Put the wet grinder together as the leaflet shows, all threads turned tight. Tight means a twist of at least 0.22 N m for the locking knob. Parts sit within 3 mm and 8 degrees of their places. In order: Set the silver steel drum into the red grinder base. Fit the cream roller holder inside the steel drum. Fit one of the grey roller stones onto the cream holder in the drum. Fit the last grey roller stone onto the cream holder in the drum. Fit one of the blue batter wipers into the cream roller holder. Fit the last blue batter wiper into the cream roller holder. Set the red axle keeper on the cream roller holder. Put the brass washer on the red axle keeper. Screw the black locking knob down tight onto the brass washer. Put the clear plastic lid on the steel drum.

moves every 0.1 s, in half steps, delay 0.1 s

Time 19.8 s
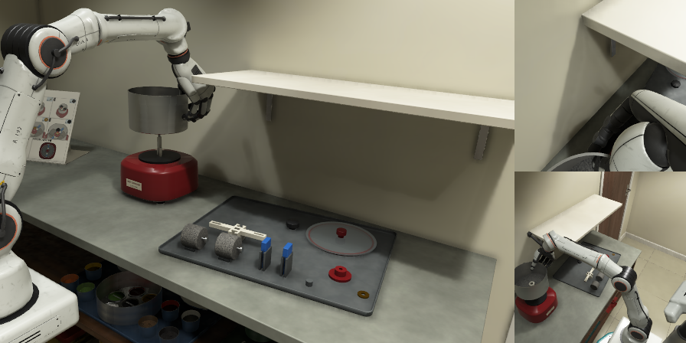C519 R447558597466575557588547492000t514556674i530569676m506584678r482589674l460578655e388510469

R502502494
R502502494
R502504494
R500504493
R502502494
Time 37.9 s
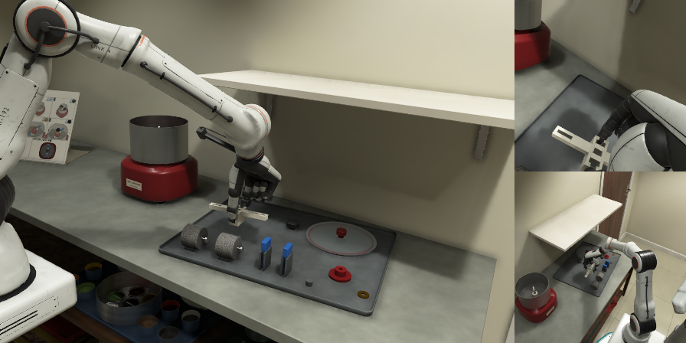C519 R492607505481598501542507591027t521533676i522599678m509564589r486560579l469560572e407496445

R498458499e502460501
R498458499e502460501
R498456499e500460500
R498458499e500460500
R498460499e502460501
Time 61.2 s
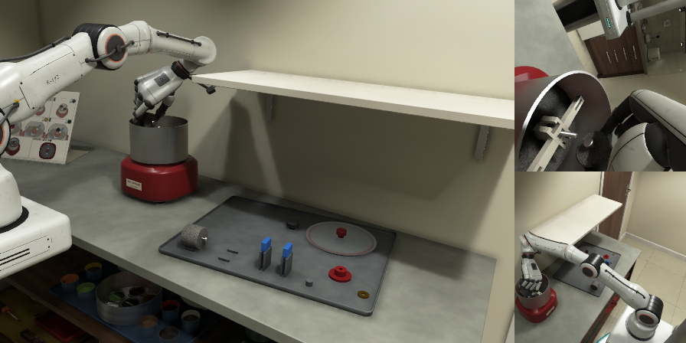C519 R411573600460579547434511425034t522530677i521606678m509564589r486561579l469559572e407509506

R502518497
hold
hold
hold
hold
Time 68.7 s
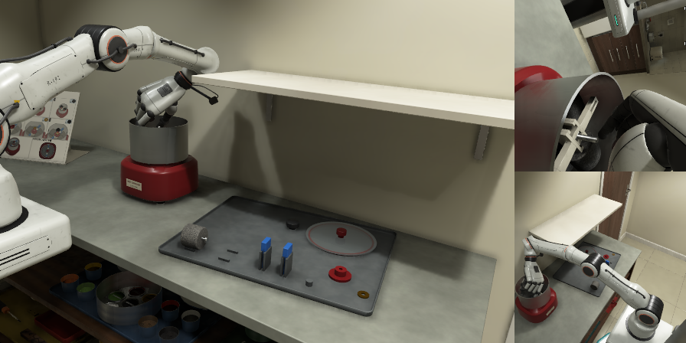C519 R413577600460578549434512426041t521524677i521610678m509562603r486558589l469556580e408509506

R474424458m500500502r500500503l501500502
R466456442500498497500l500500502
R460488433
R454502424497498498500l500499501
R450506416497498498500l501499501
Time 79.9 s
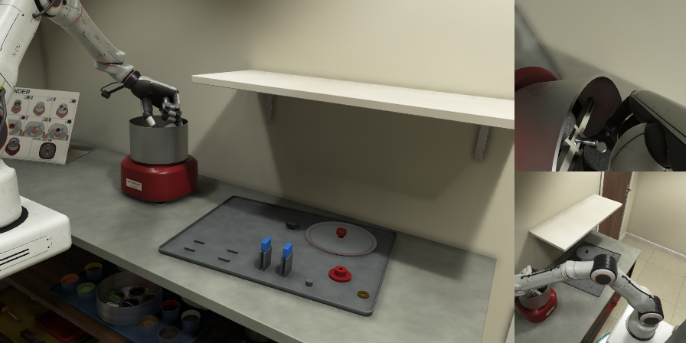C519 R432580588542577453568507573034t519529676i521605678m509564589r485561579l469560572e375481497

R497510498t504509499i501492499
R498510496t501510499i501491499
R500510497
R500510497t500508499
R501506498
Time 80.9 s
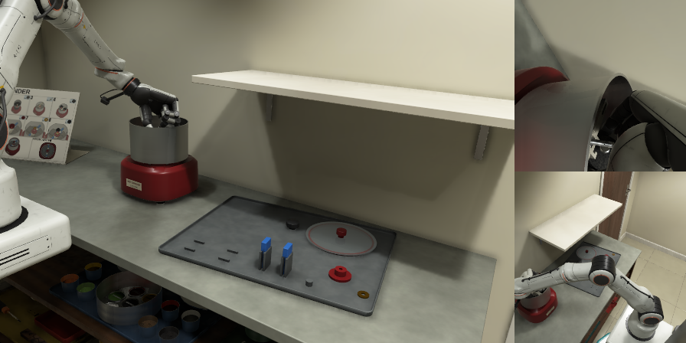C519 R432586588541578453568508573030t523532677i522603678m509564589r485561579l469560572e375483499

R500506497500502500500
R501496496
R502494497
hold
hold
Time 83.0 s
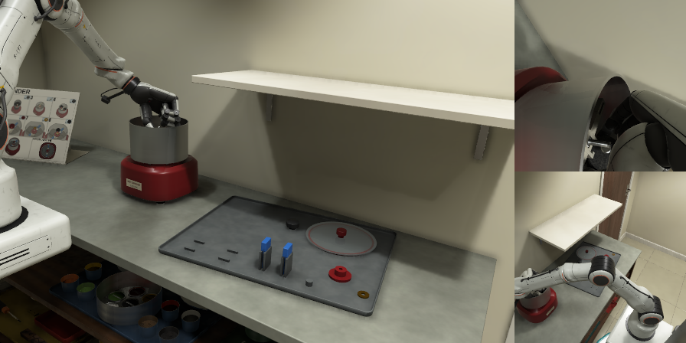C519 R432584588541578452569507572029t523533677i522602678m509564589r485561579l469559572e375483499

R502470497
R502472497
R501482496
hold
hold
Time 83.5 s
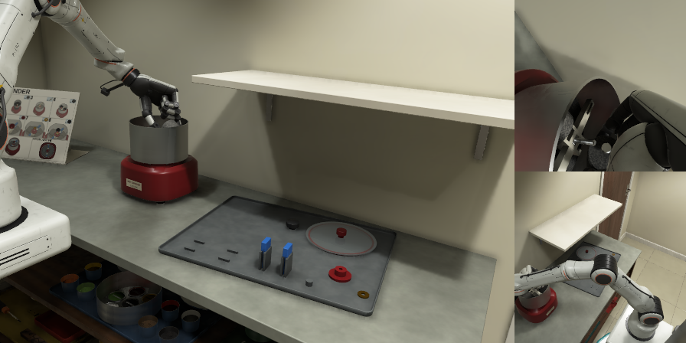C519 R432578588541578453569507572029t523533677i522602678m509564589r485561579l469559572e375481497

R502496497
R502496497499502502500
R505498496500504503500t498514497i501485497m500500499
R509500494502504507500t498513498i501487498
R508502493502504507500t498512498i501488498
R506504495t497511498i501489498
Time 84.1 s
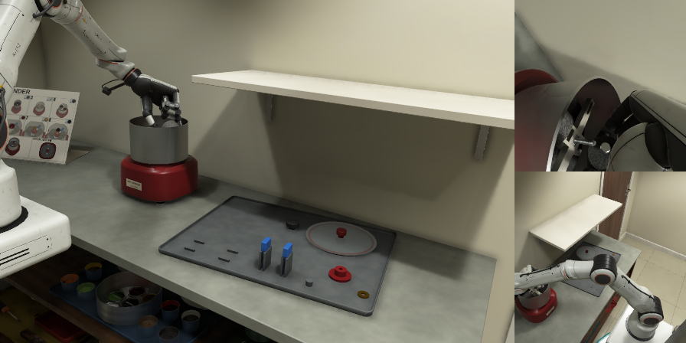C519 R432579588538579452571509570029t523532677i521601678m509564589r485561579l469559572e376481497

R502494497500500500500t497511498i501490498
hold
hold
hold
hold
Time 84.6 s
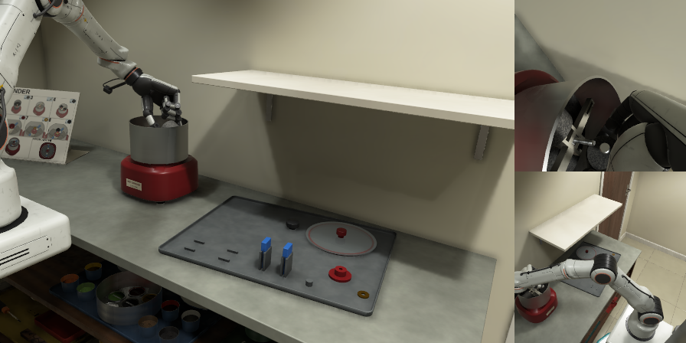C519 R432579588536580452571509570030t523531677i522601678m509564589r485561579l469559572e376481497

hold
R506490495502502501500t497514497i501489498
R506484495t497517496i501486497
hold
R504492495
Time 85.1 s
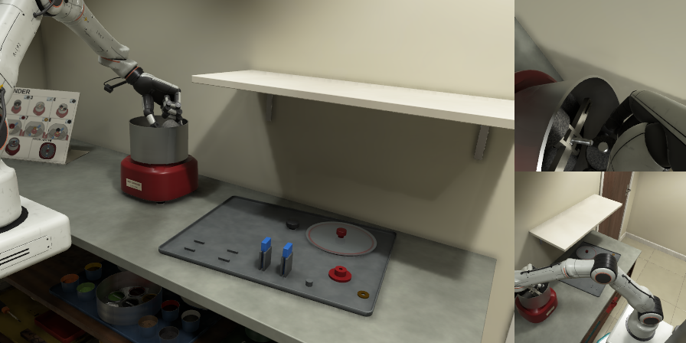C519 R432577588536580452572509569030t523532677i522601678m509564589r485561579l469559572e376481497

Rt497518497i501484497
Rt497518496
Rt497517497i502485497
R504502498498500496500t497515497i502487497
R503506500498500493500t496514497i501489497
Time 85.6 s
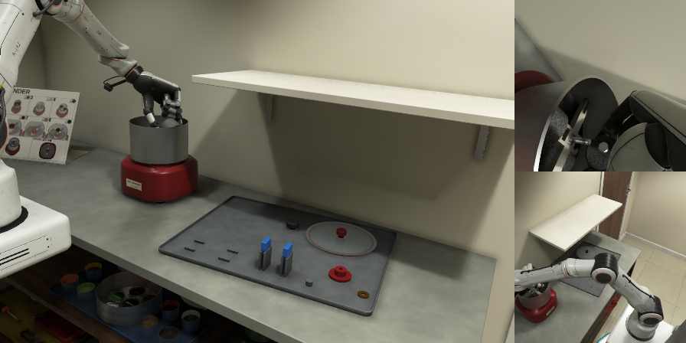C519 R432577588536580452572509569030t523531677i522600678m509564589r485561579l469559572e376481496

R503510500t497513498i501490498
R502510497500498497500t498512498
R501510496i501490499
R501510496t499511498i500491499
R500510497
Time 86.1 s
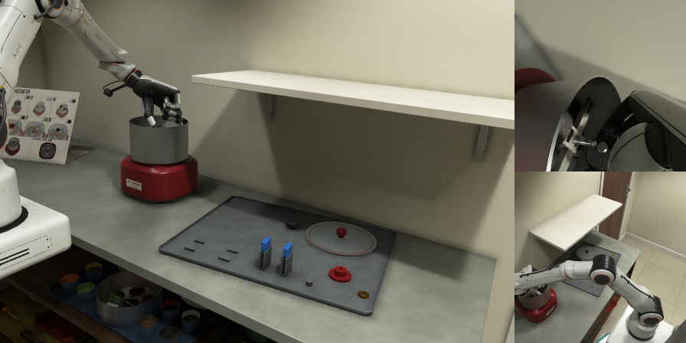C519 R433579588539578451572507569030t521531677i522601678m509564589r485561579l469559572e376482498

R501508498
R501508498i501491498
R502508497t499510498i501492498
R501508496
R500506497
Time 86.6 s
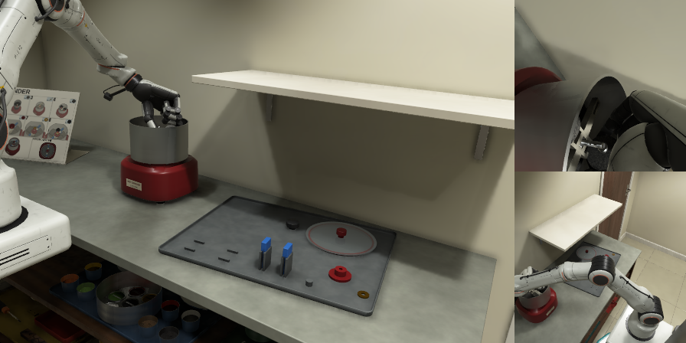C519 R433583588539578451571508570030t521531677i522601678m509564589r485561579l469559572e376483499

R500506497
R501508498500498500500
R501508498
R501508496
hold
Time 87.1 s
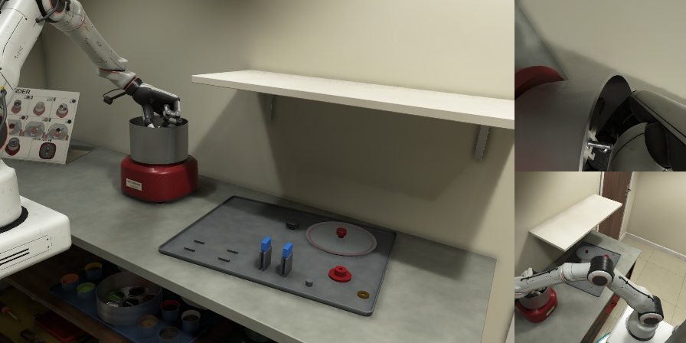C519 R433586588539578452571508570030t521532677i522601678m509564589r485561579l469559572e376484500

hold
hold
R500494497t501513497i501489498
R498486496t501514497i501488498
R497478498
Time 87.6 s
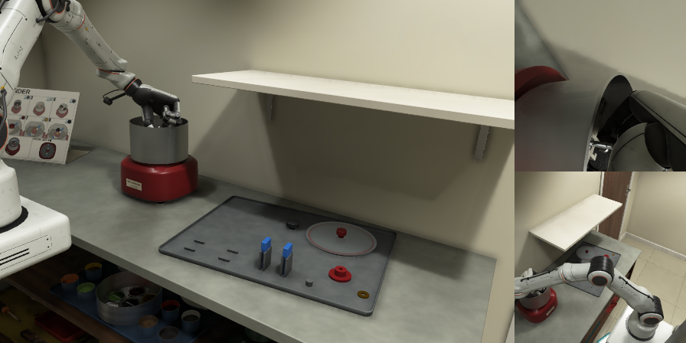C519 R432586588539578452571508570029t522532676i522601678m509564589r485561579l469559572e376484500

R498474496i501487498
R500472497
R501472498
R501472498
R500474497
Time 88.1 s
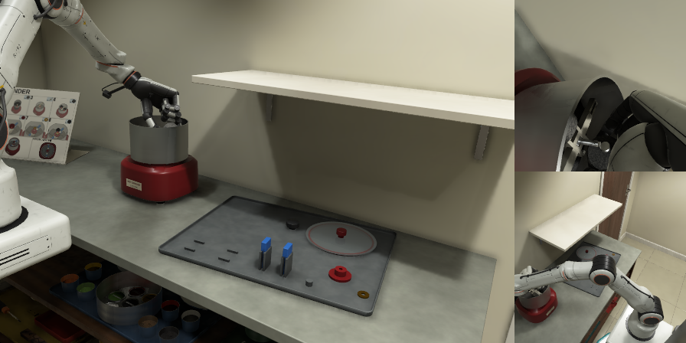C519 R432580588539578452571508570029t522533676i522602678m509564589r485561579l469559572e375482498

R500472497
R501472498
R501472498
R501472496
R501464496
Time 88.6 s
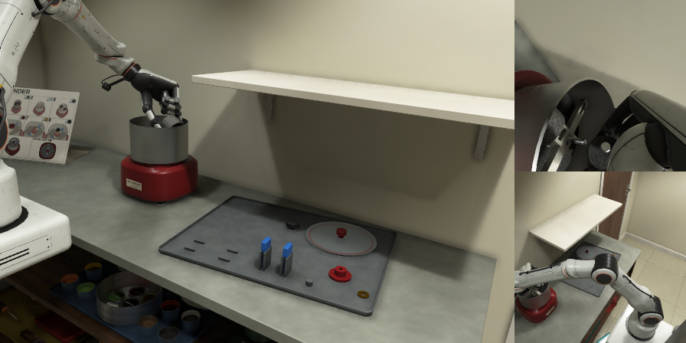C519 R432574588539578452571508570029t523533676i522602678m509564589r485561579l469559572e375480496

R500456497
R501446498
R500442497
R500442497
R499444494
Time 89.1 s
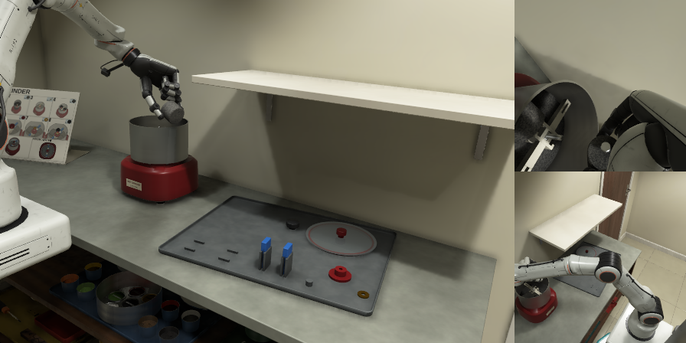C519 R432561588539578452571508570029t523533676i522602678m509564589r485561579l469559572e375477493

R498452479
R498466459498500499500
R494488434500500497500
R492508417501498496500
R491518408
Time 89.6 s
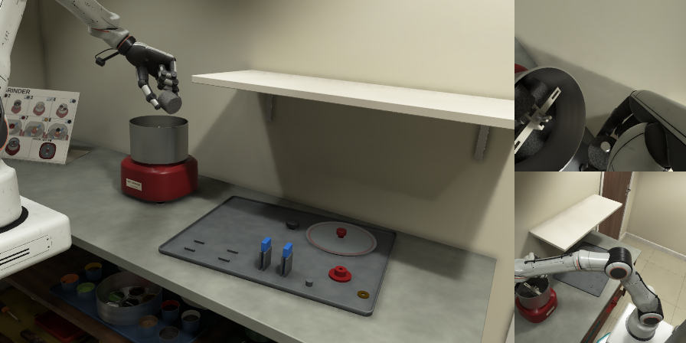C519 R431554578541578452571506571029t523533676i522602678m509564589r485561579l469559572e374470485

R493520408500500497500
R498526412498500496500
R503534412498500496500
R509538417498500496500
R512542420498498496500
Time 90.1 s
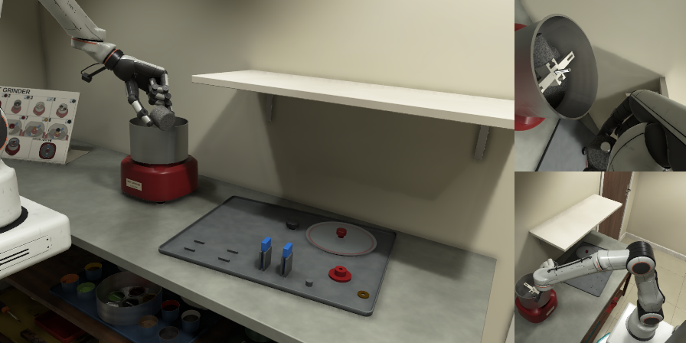C519 R431562554544577453570504572029t523533676i522602678m509564589r485561579l469559572e372461467

R516548425
R519552427497498498500
R524554431498498496500
R527558433498498496500
R531558438497498498500
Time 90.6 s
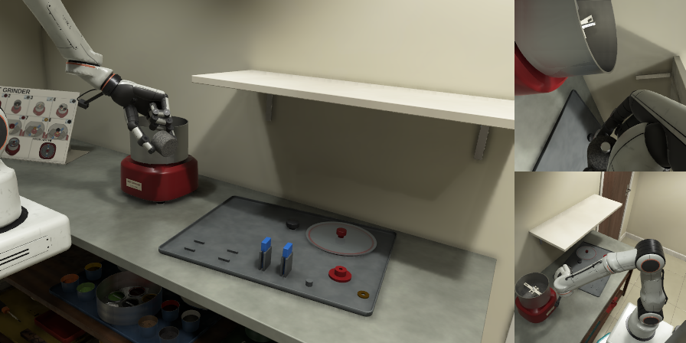C519 R436577535548574453568502573029t523533676i522602678m509564589r485561579l469559572e372458459

R534560443497498498500
R538562449498498496500
R543562452498496496500
R547562457497496498500
R553562462497496498500
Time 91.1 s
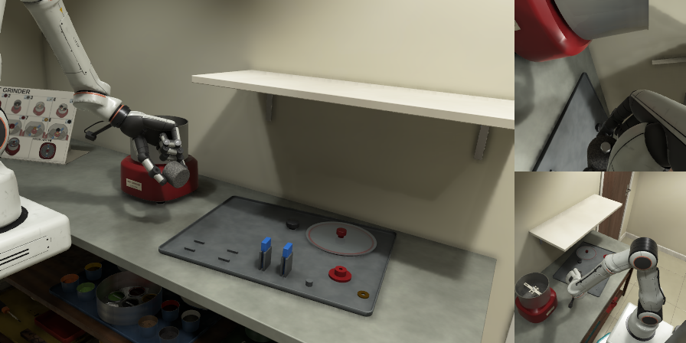C519 R447594521550572452566503575029t523533676i522602678m509564589r485561579l469559572e377460463

R561558475498496496500
R567552487498496496500
R574540505497498498500
R580530520497498498500
R576526529497496498500
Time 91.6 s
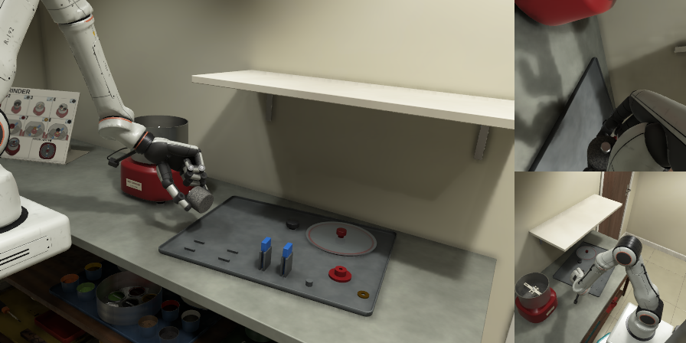C519 R465608517552570451565505576029t523533676i522602678m509564589r485561579l469559572e388467475

R566526529t499512498i501486497
R545528521500498497500
R525532513
R511534506
R503532502
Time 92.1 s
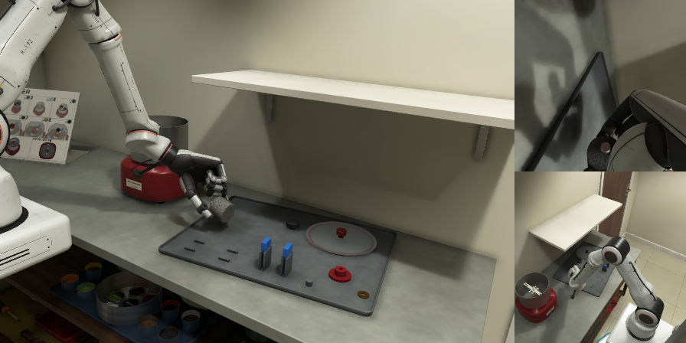C519 R478618522553568450564507577029t522532677i522601678m509564589r485561579l469559572e399476484

R500518500
hold
hold
hold
hold
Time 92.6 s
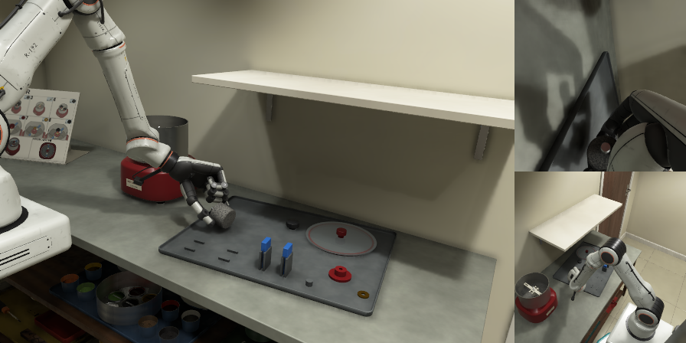C519 R478622522554568450564506577029t522532677i522601678m509564589r485561579l469559572e401480487

hold
R500500500t499512498i501488498
R500504500
R498506499t499510498i501489498
R498506499i501489498
R498508499i501490498
R498508499
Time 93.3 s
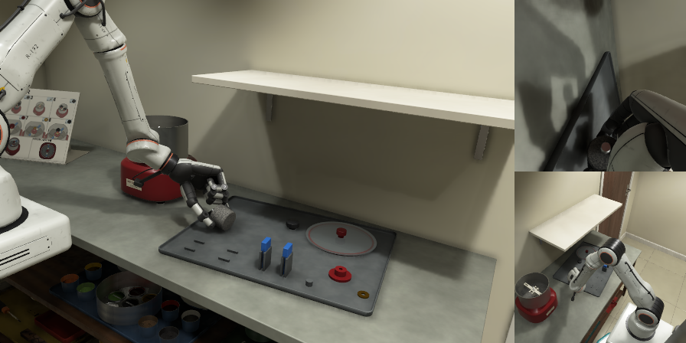C519 R478623523554568450564506577029t522532677i522602678m509564589r485561579l469559572e401481488

R497506500
R496504502t498509499
R496506502
R497508500
R498506499
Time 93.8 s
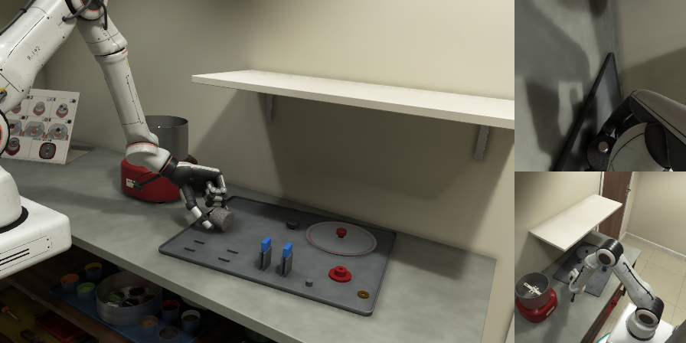C519 R477626523554568450564506577030t521531677i522601678m509564589r485561579l469559572e402483490

R498496499
R500496497t501510498i501492499
hold
hold
hold
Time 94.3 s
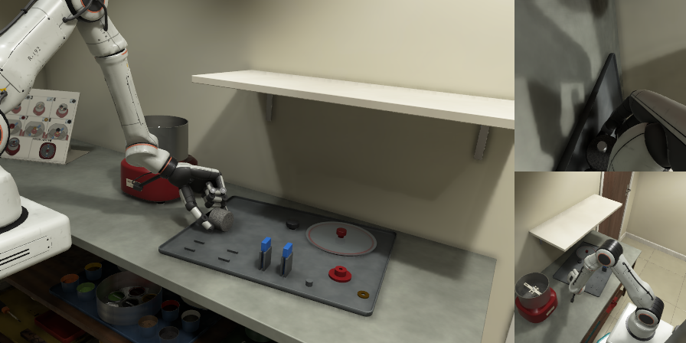C519 R477626523554568450564506577030t521532677i522601678m509564589r485561579l469559572e402483490

hold
R501500496t500508499
Rt500504499i500496499
Rt500499500i500501500l500500501
Rt500499500l500500501
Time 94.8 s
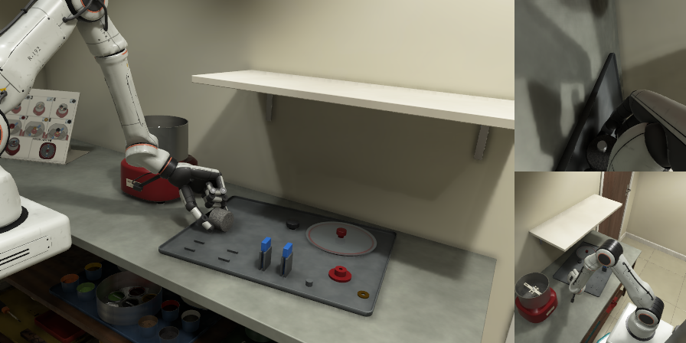C519 R477626523554568451563506577030t521532677i521602678m509564589r485561579l469559572e402483490

Rt500499500i500502500l501500500
Rt500498500i500503500l501500500
Rt500496500i500505500
Rt500489500i500512500m500498507r500500504l501497504
Rt500488500i501517500m500497510r500498505l501498504
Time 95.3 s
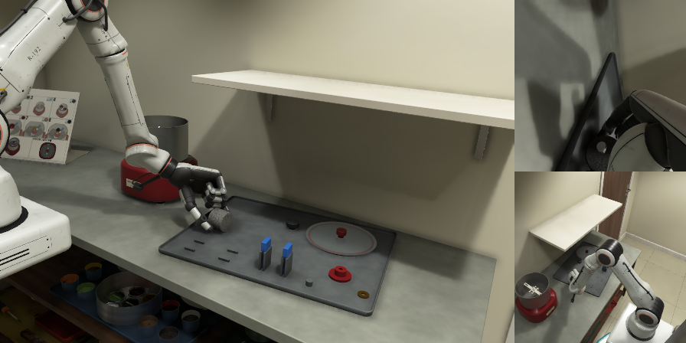C519 R477626523554568450564506577036t522527677i521605678m509564589r485561580l469559573e402483490

Ri501516500m500498511r500497510l501498508
Rt500497500i501512500m500500509l501499506
Rm500500504r500500505l501499503
Rm500501504r500500503l501500502
R504496495504500505500i500501500m500501505r500500503l501500503
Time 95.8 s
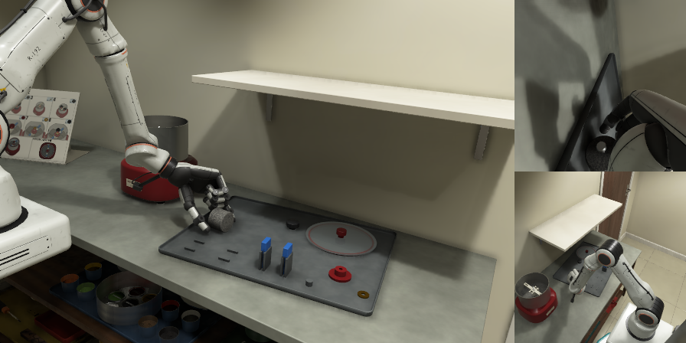C519 R477626523554568451564506577053t521517677i522623678m509561601r486558590l469556581e402483490

R505490494509502512500i500499500m500501506
R507484490511504516500i500495500m500501505r500499502
R507484490513504517500i500493500m499500504l500500501
R507484490514504518500
R506484492513504517500
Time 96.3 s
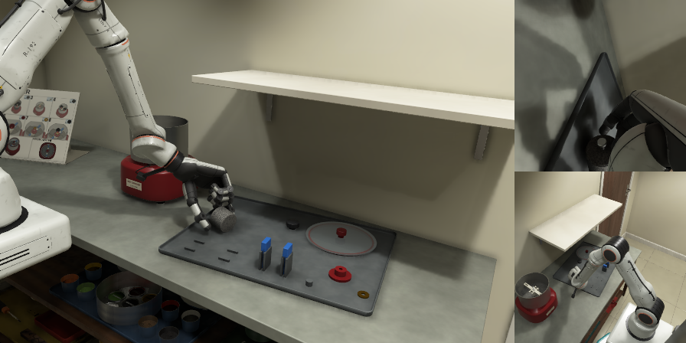C519 R478624523545578456564506576051t521517677i522618678m509562608r486557594l469556584e403478484

R505488494509504512500m500500499
hold
R500498497502500501500
Rm501500499
Rm500500498
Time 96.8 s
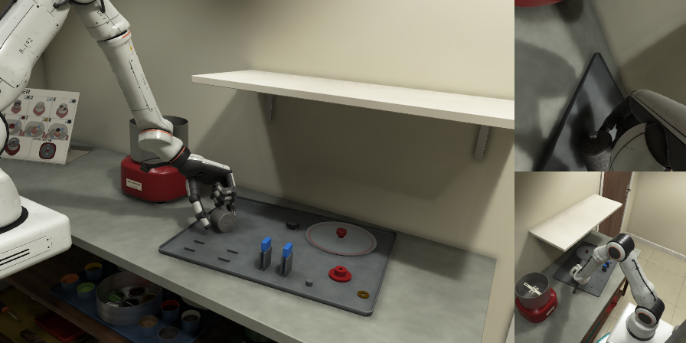C519 R479622522538583459565507575050t521517677i522616678m508562607r486557594l469556584e403475479

R500496500503502500500
R501496498507510498500m500500499
R502496497512514494500
R504496498515516494500
R504496498515516494500
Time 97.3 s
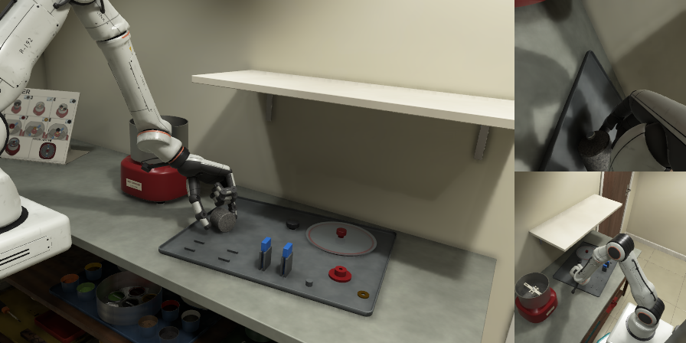C519 R479622522538584462571500571050t521517677i522616678m509562606r486557594l469556584e403475479

R502496497514516495500
R502496497511514496500
hold
R498498499501502498500
hold
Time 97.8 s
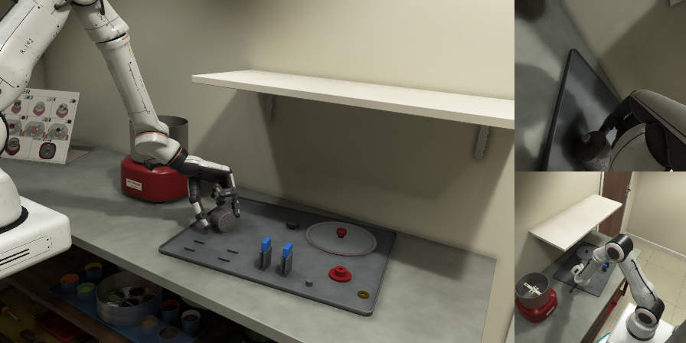C519 R480622522537586465578492562050t521517677i522616678m509562606r486557594l469556584e403475480

hold
Rt500504500i500495500
Rt500510500i500490500
Rt500511500i500488500
Rt500511500i500489500
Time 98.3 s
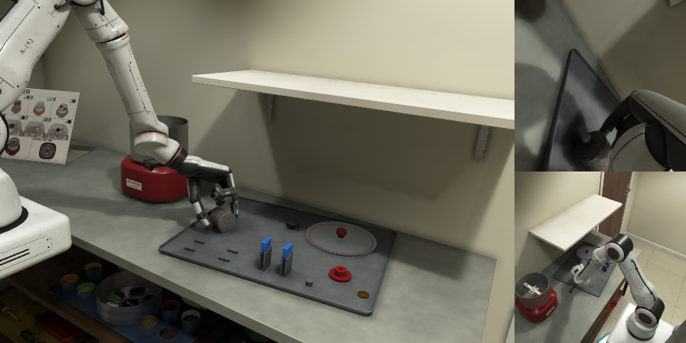C519 R480621522537586465578492562041t522524677i522609678m509562606r486557594l469556584e403476480

Rt500499500i499500500
Rt500502499i500497499m500500497r500501498l501500498
R500500497t501509498i501490498m500499495r500500496l501501496
Rt501514497i502485497r500500496
Rm500500495r500500496l501501496
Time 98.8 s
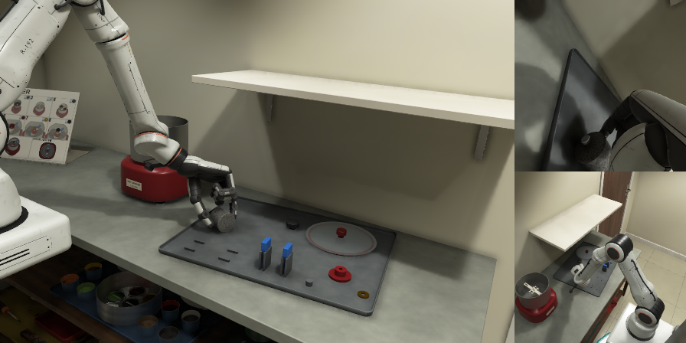C519 R480622522537586465578492562033t521528676i522605677m509562602r486557591l470556582e403476480

Rt501516497i502483497m500500495r500500496l501501497
R498488499r500501496l501501497
R497468500i501484498m500500496r500501496l500501497
R487444508500500497500m500500496r500501496l500501497
R464430525500498493500
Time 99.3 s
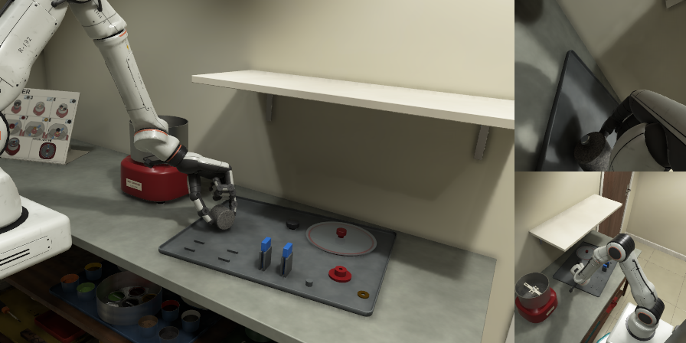C519 R479618522537586465578491562033t522529676i522604678m509562595r486558585l470558577e402474479

R442430544500498490500m500501496r500501496l500501497
R429438552498498489500
R427440555500498487500
R429434552498496489500t500517497m500502498r499502498l500500499
R436426550499494492500
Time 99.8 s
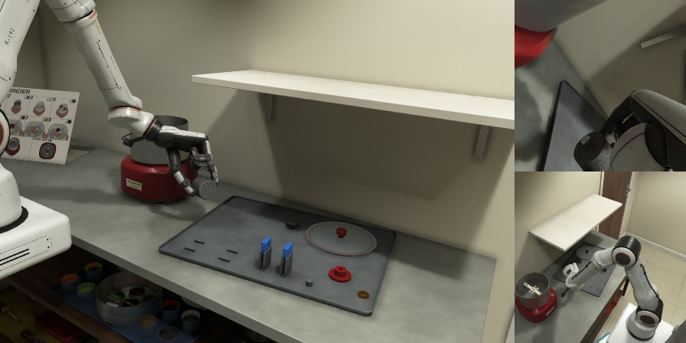C519 R464600535547582467575483563033t522528676i521604678m509563590r486559581l469559573e388467476

R443418543499494494500
R450412540500494497500
R453408540498492499500
R457406541499490502500
R461406543500490503500
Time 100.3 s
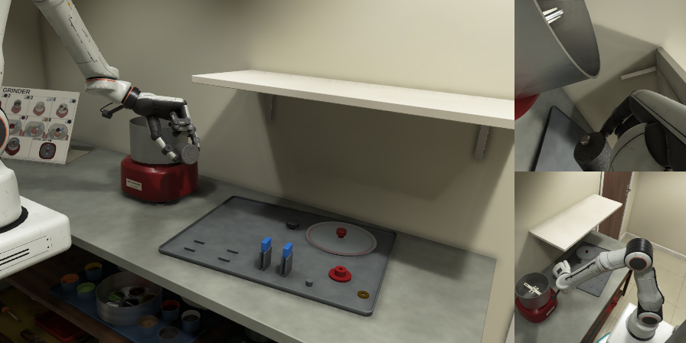C519 R450578547553579469570480569034t522528676i521603678m509564589r485560580l469559573e377461467

R463410547499490504500
R465414554498488506500
R465422564500486507500
R467438575501484508500
R469458586500484510500
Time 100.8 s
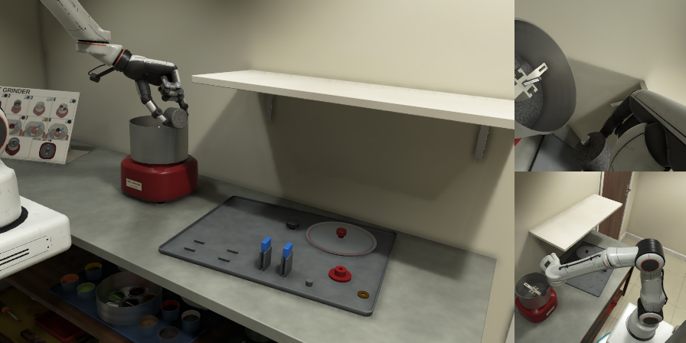C519 R440556562552582475562484577034t522529676i521604678m509564589r485560580l469559573e373458459

R472482591499486512500
R476496587500488510500
R480500567501490508500
R487498540504492505500
R495496516
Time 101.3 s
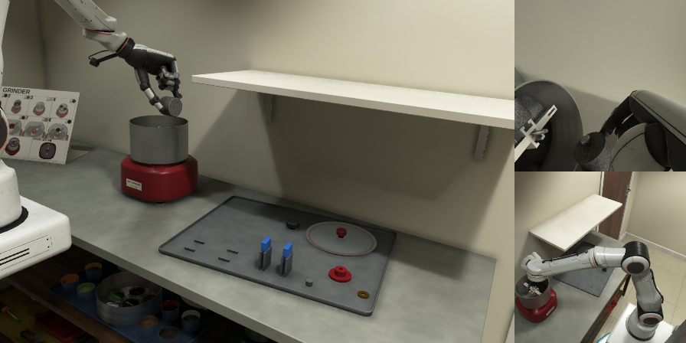C519 R433554584547586479555491583034t522529676i521604678m509564589r485560580l469559573e374462471

hold
hold
hold
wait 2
R501496496
R502496494
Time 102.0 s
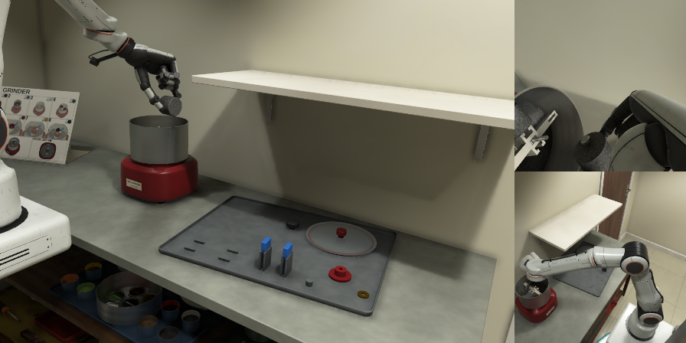C519 R432554586547586481554489584034t522529676i521604678m509564589r485560580l469559573e374463471

hold
hold
hold
R498512499
R498530499
R499542502500502500500
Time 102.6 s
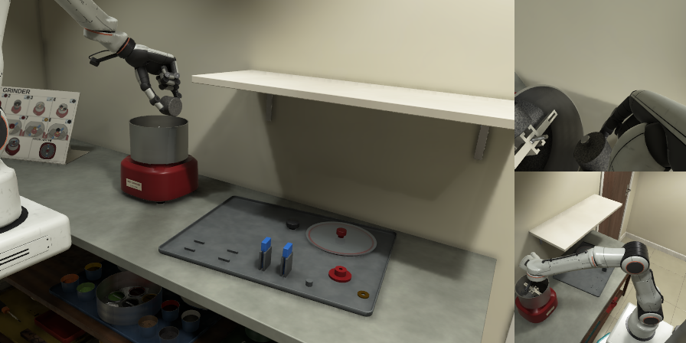C519 R433555586547586481554489584034t522529676i521604678m509564589r485560580l469559573e374463472

R499540502
R498538499
R500538497500500500500
R500538497
R500540497
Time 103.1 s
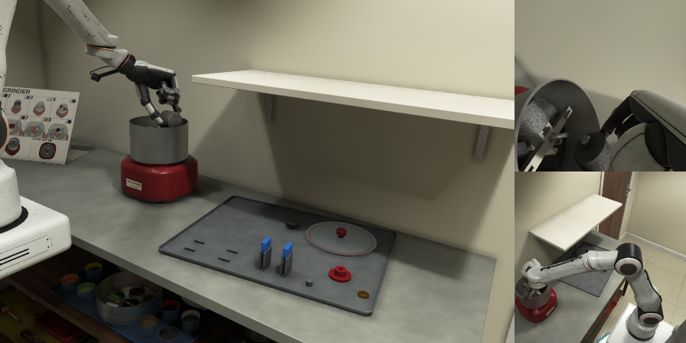C519 R432567586547586480555490583034t522529676i521604678m509564589r485560580l469559573e374466477

R500536497
R500532497t499516498i502484497r500501500
R500516497
R500502497
hold
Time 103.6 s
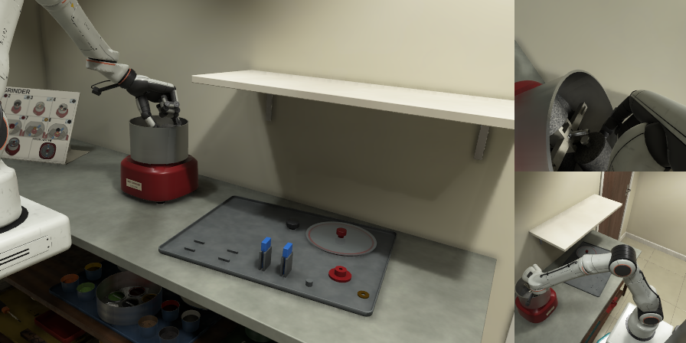C519 R432577586547586480555490583034t521528677i522603678m509564589r486561580l469559573e375468481

hold
R500498497t500514497i501486497
R501502498500502500500t500512498i501488498
R500506500t500511498i501489498
R500508500t500510498i501491498
R500506500501502498500
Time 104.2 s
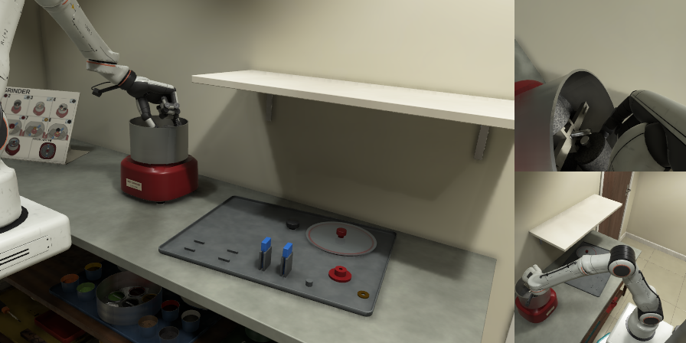C519 R432578586547586479555490583035t521528677i522603678m509564589r486561580l469559573e375469482

R500506497t500509499i501492499
R500506497
R501506496
R501506498i500492499
R501506498
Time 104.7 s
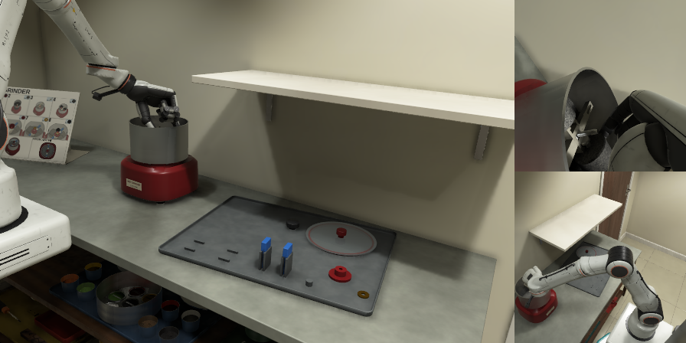C519 R432581587547586479556489582035t521528677i522604678m509564589r486561580l469559573e375470484

R500506497500498500500
R501506496t500508499
R500506497
R500508497
R500506497
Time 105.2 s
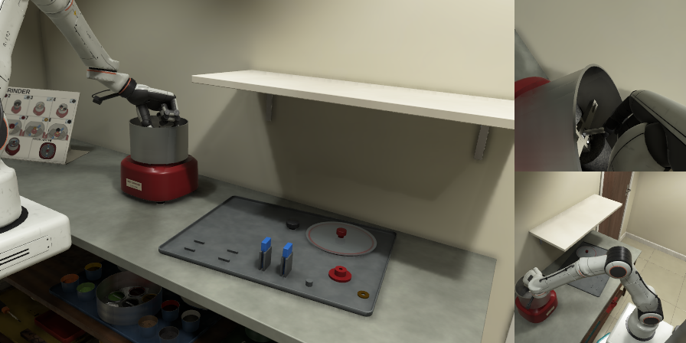C519 R432584587547586479555489583035t521528677i521604678m509564589r486561580l469559573e375471485

R502506497500498500500
R501506498
R500508497
R500504497
R500500497
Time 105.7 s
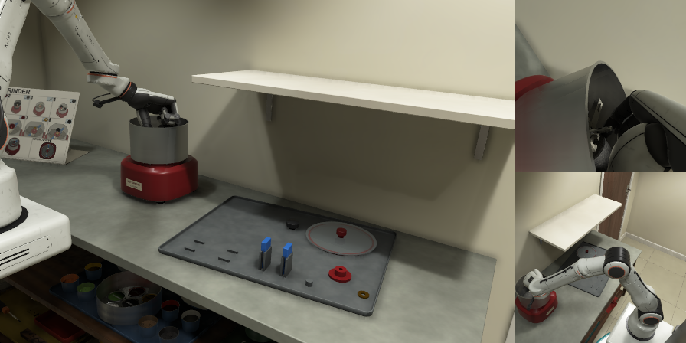C519 R432587587547586480555490583035t521528677i521604678m509564589r486561580l469559573e376472486

R500496497
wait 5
R502498497t500504499i500496499
Rt499500500i500499500
Rt500499500i500501500
R500498497t500499500i500502500
Rt500498500i500502500
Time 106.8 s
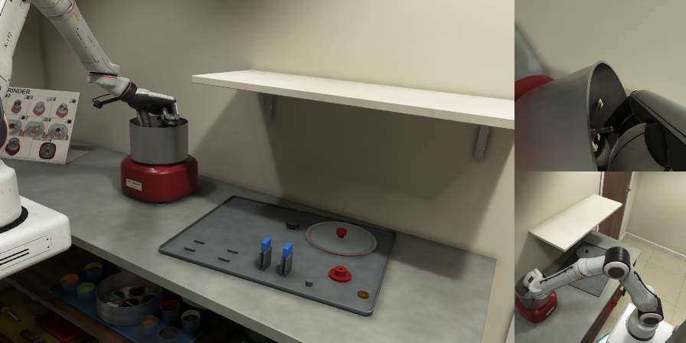C519 R432587587547586480555490583037t521526677i521605678m509564589r486561580l469559573e376472486

Rt500497500i500503500
Rt500497500i500503500
Ri500502500
Rm500498507r500499502l501497504
Rm500497511r500497509l501496505
R500484497t500501500m500497511r500498506l501498508
